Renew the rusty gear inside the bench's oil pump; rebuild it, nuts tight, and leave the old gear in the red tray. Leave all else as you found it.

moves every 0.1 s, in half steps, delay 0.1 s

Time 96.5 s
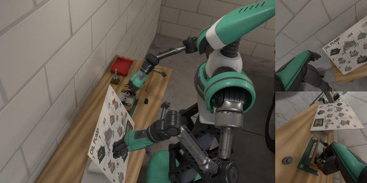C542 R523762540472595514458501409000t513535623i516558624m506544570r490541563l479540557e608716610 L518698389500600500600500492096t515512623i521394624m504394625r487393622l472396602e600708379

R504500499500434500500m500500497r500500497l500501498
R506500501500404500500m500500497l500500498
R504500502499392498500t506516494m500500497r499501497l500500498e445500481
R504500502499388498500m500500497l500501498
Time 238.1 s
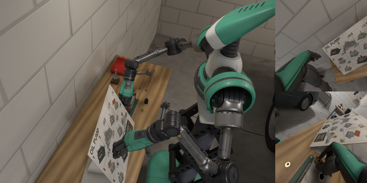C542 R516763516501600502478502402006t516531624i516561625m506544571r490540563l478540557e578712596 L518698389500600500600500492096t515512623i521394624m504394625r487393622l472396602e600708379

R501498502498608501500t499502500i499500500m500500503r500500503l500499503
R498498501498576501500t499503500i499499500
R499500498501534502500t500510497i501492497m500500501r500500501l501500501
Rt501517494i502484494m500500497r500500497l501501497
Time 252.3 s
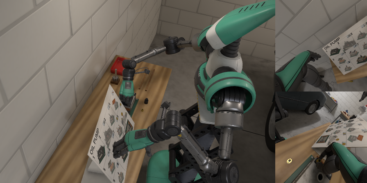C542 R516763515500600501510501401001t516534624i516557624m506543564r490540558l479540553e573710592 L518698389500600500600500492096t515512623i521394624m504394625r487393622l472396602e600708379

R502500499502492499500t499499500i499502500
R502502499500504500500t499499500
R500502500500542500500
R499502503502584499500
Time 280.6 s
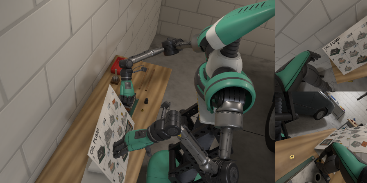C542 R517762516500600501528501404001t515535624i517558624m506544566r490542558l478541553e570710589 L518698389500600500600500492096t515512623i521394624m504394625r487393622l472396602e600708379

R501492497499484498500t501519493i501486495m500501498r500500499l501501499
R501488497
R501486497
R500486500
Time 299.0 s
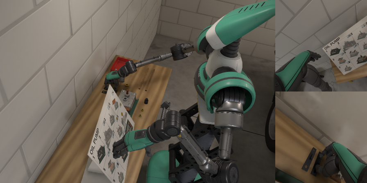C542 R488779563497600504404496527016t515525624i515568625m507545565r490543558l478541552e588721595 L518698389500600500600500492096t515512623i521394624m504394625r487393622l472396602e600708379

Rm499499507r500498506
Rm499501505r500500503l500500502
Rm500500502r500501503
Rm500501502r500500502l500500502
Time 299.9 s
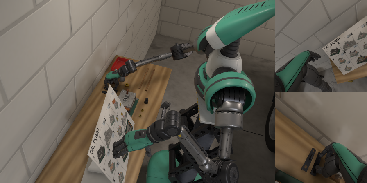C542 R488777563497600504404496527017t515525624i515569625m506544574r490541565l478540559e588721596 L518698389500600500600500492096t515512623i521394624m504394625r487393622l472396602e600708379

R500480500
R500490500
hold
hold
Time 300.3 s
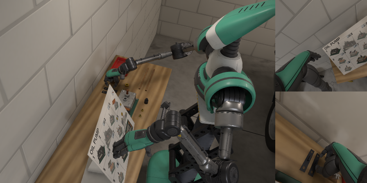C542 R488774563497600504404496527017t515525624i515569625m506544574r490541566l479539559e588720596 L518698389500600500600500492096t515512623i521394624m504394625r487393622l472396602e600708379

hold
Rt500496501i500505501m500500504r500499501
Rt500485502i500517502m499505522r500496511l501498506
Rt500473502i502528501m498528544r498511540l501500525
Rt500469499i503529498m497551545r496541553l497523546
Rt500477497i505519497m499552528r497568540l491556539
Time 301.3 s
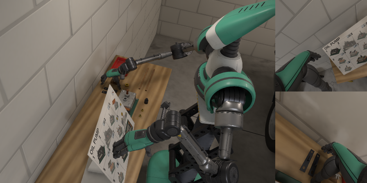C542 R488774563497600504404496527096t515488623i521604625m504603626r487602622l471600605e588720596 L518698389500600500600500492096t515512623i521394624m504394625r487393622l472396602e600708379

R506480494e498490508
R512458485
R523436469
R535426451499500498500
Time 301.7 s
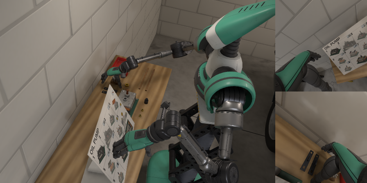C542 R490768561497600504404496527096t515488623i521604625m504606625r487607621l472604602e588719598 L518698389500600500600500492096t515512623i521394624m504394625r487393622l472396602e600708379

R543426438498500497500
R551432431
R553442427498500497500
R554456425498500497500
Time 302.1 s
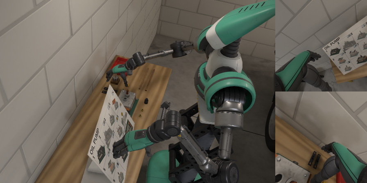C542 R499754549498600503404497527096t515488623i521604625m504606625r487607621l472604602e587718598 L518698389500600500600500492096t515512623i521394624m504394625r487393622l472396602e600708379

R553496425497500495500
R553534427e500524474
R543552441
R532542458499498498500
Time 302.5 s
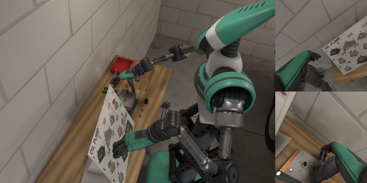C542 R509755534500600501404499527096t515488623i521604625m504606625r487607621l472604602e586722593 L518698389500600500600500492096t515512623i521394624m504394625r487393622l472396602e600708379

R518530476
R508520490
hold
R500502500
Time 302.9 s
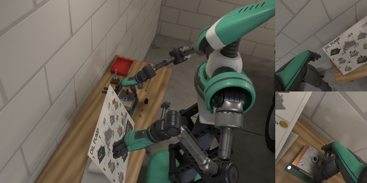C542 R513761529500600501404500526096t515488623i521604625m504606625r487607621l472604602e587725590 L518698389500600500600500492096t515512623i521394624m504394625r487393622l472396602e600708379

hold
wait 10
R500510500
R500520500500502500500
R500524500
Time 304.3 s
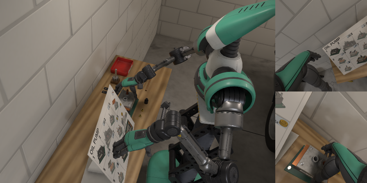C542 R512762529500600501404500526096t515488623i521604625m504606625r487607621l472604602e587725590 L518698389500600500600500492096t515512623i521394624m504394625r487393622l472396602e600708379

R500520500
R500514500
R500510500
hold
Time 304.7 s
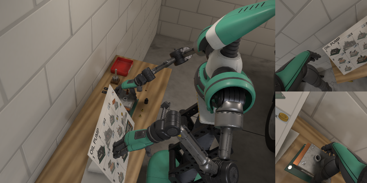C542 R512766529500600501404500527096t515488623i521604625m504606625r487607621l472604602e588726590 L518698389500600500600500492096t515512623i521394624m504394625r487393622l472396602e600708379

R500502500
hold
Rt500509501i500495500m500494500r500494500l500496502
Ri500489500m500489500r500488500l501492504
Rt500508501i500491500m500488500r500488500l500495503
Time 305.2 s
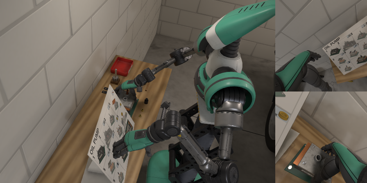C542 R512766529500600501404500527094t515492624i521600626m504603625r487603621l472601604e588726590 L518698389500600500600500492096t515512623i521394624m504394625r487393622l472396602e600708379

Rt500506500i500505498m500495500r500495500l500496502
Rt500509501i500500501m500499500
Rt501524501i500492502m500496500r500497501
Rt501536499i500481502m500490500r500494501
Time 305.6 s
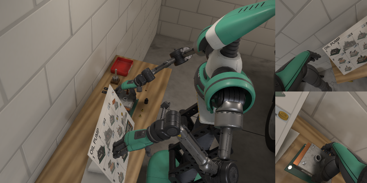C542 R512766529500600501404500527087t515497624i521600626m504598625r487598621l472595607e588726590 L518698389500600500600500492096t515512623i521394624m504394625r487393622l472396602e600708379

Rt501540498i500481502m500488500
R500496500t501540497i500480501m500486500l500499500
R500488500r501493501
R500476500
R500462500
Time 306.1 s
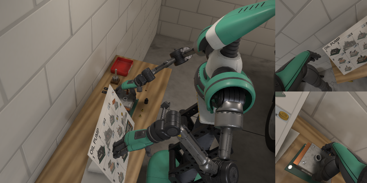C542 R512766529501600501404500527084t516499624i521597626m504598625r487598621l472593607e588726590 L518698389500600500600500492096t515512623i521394624m504394625r487393622l472396602e600708379

R500452500
R500448500
R500450500
R500452500e485486503
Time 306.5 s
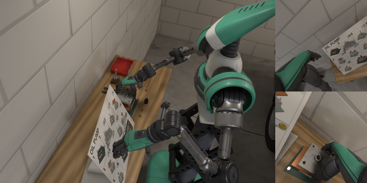C542 R512758529500600501404500527084t516499624i521597626m504598625r487598622l472594607e587725590 L518698389500600500600500492096t515512623i521394624m504394625r487393622l472396602e600708379

R500458500e485486503
R502470499
R500484500
R500492500t499540497m501487500
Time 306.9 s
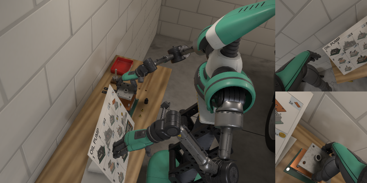C542 R512750529500600501404500527084t516499624i521597626m504598625r487598622l472594607e584722590 L518698389500600500600500492096t515512623i521394624m504394625r487393622l472396602e600708379

hold
hold
R485486503
R464478507
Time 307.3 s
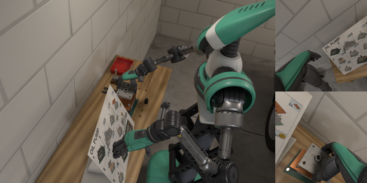C542 R512749529500600501404500527084t515499624i521597626m504598625r488598622l472594607e584722590 L518698389500600500600500492096t515512623i521394624m504394625r487393622l472396602e600708379

R431480511502500499500
R408492517
R395510518
R395526518500500500500
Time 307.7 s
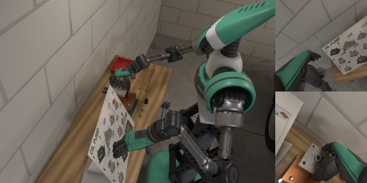C542 R500747532501600502404501527084t515499624i521597626m504598625r488598622l472594607e577720586 L518698389500600500600500492096t515512623i521394624m504394625r487393622l472396602e600708379

R400540519502500499500
R415550520e468484469
R445564514
R475572509
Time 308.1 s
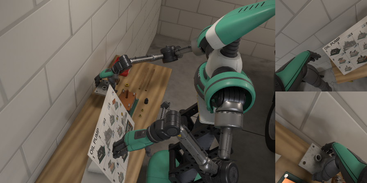C542 R480755536503600502404503527084t515499624i521597626m504598625r488598622l472594607e570717579 L518698389500600500600500492096t515512623i521394624m504394625r487393622l472396602e600708379

R495576503
R501576502
R502570496
R500560493
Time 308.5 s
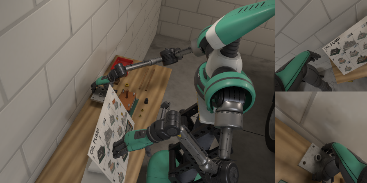C542 R477771537503600502404502527084t515499624i521597626m504598625r488598622l472594607e571720576 L518698389500600500600500492096t515512623i521394624m504394625r487393622l472396602e600708379

R499540496
R501522497
R500506500
R502502499t500530499i499486502m500490500r500495501l500499501
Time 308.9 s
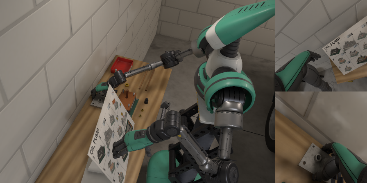C542 R476780536503600503404502527084t515499624i521597626m504598625r488598622l472594607e572722573 L518698389500600500600500492096t515512623i521394624m504394625r487393622l472396602e600708379

Rt500510501i500495501m500497500r500498500l500500501
Rt500499500i500501500m500501500r500501500l500501500
Rt500499500i500501500m500501500r500501500
Rt500499500i500502500m500502500r500502500l500503499
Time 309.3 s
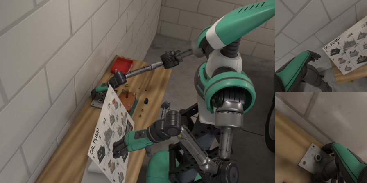C542 R477780536502600503404501527086t515497624i521598626m504598625r488598622l472593608e572722573 L518698389500600500600500492096t515512623i521394624m504394625r487393622l472396602e600708379

R501500502t500499500i500502500m500503500r500503500l500503499
Rt500495499i500505499m500505500r500506500l500506497
Rt500492499i500505499m500506500r500506500l500509496
Rr500505500
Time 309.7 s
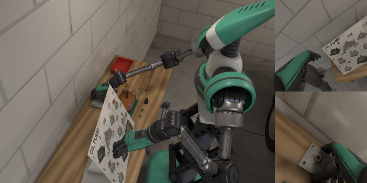C542 R477780536502600503404501527095t515493624i521603625m504603625r487604622l472597606e572722573 L518698389500600500600500492096t515512623i521394624m504394625r487393622l472396602e600708379

Rr500502500l500506497
hold
Rm500501500
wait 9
Rm500501501
hold
hold
hold
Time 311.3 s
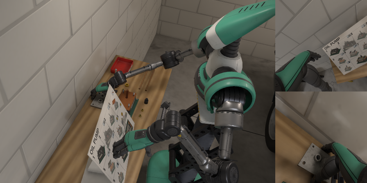C542 R477780536502600503404501527096t515487623i521605624m504607626r487607622l473604602e572722573 L518698389500600500600500492096t515512623i521394624m504394625r487393622l472396602e600708379

hold
Rm500500499
hold
hold
Rm500499500
hold
hold
hold
hold
hold
Rm500499500
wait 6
Rm500499501
hold
hold
R500500500
hold
hold
hold
hold
hold
Rm500500499
hold
hold
R500482500
R501462502
R501440504e493484522
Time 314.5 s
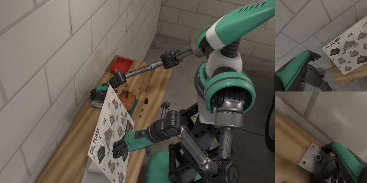C542 R477780536502600503404502527096t515487623i521605624m504606625r487607622l473604602e572722573 L518698389500600500600500492096t515512623i521394624m504394625r487393622l472396602e600708379

R502426506
R502408503
R509404496497500499500
R540424488496500501500
